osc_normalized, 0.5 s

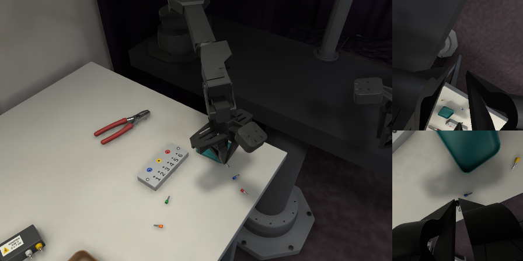R 436 -31 865, 5 17 -98, -96 29 1, 5. L 247 245 939, -5 -13 -99, 94 33 -9, 27. Camera 846 181 1433, -57 -41 -71, -58 82 -1

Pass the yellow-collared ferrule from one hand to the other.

[-0.420, 0.183, -0.132, 0.016, -0.007, 0.012, 1.00, 0.000, 0.000, 0.000, 0.000, 0.000, 0.000, 0.18]
